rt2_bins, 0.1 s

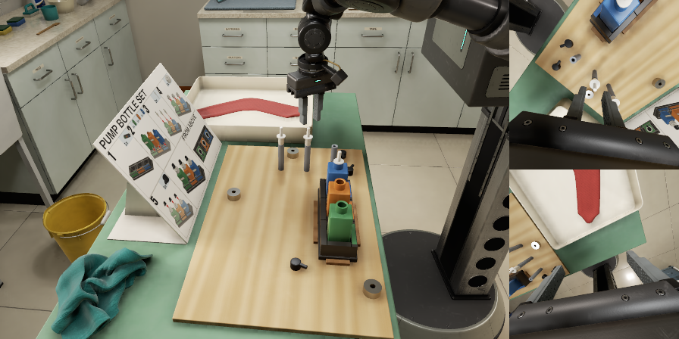R 420 -202 274, 0 0 -100, -31 -95 0, 110. L 481 114 178, 0 0 -100, 90 45 0, 28. Camera 577 1007 668, 4 -81 -59, -100 -3 -4

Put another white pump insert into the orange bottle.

0 128 128 128 128 128 128 0 128 128 128 128 128 128 189
